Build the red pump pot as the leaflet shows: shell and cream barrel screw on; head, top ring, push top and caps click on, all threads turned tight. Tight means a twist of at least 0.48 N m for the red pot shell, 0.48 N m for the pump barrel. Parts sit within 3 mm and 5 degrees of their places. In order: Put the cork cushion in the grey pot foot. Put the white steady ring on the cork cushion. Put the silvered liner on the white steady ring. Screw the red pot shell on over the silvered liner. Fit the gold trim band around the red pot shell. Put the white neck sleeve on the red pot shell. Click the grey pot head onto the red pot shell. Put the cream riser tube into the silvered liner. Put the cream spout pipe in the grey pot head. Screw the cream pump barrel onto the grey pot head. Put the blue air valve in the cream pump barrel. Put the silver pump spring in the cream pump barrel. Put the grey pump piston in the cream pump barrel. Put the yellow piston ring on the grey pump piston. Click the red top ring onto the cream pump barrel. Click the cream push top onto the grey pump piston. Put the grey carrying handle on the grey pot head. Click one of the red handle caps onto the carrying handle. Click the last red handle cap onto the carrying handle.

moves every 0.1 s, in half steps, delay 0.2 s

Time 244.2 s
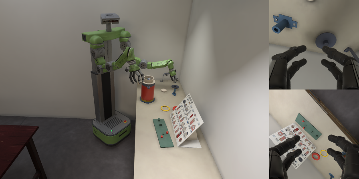C529 R509662574529591471437541567064t519460646i518540646m482540646r482460646e448653635 L634738733537593508479500598036t519526646i518474647m482474647r482526647e534685739

L543546557500496494500
L529534545
L516522529
L506508514
hold
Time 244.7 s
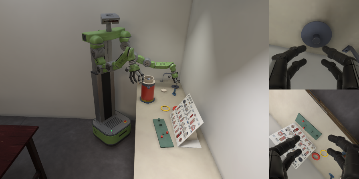C529 R509662574529591471437541567064t519460646i518540646m482540646r482460646e448653635 L644749746539592509477500597036t519526646i518474647m482474647r482526647e543680744

hold
hold
L497510500501500499500
L499524501501498499500
L497532500
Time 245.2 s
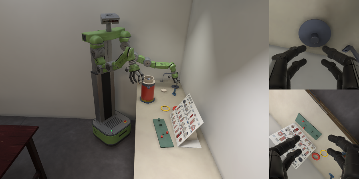C529 R509662574529591471437541567064t519460646i518540646m482540646r482460646e448652635 L644750747540591509477500597036t519526646i518474647m482474647r482526647e543680744

L497532500501500499500
L496528499
L496522499
L497510500
hold
